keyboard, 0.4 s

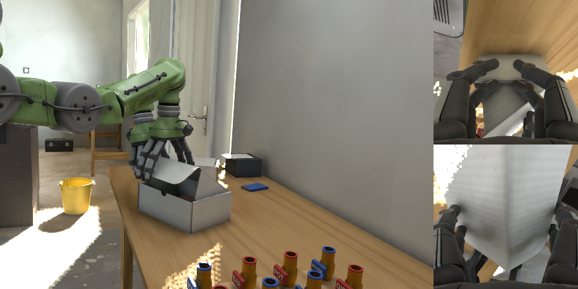R -120 248 963, 0 100 0, -68 0 -74, 126, tips 19 -74 147, 18 76 146, -18 76 146, -18 -74 147. L -174 281 1048, 20 96 -18, 69 -1 72, 20, tips 18 18 147, 18 -18 147, -18 -18 147, -18 18 147. Base. Camera 372, 1 17 99, 100 -6 0

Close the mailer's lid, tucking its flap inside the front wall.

R> d1 f1 w2 index 0 -1 0 middle 0 -1 0 L> middle 0 0 -1 ring 0 1 -1
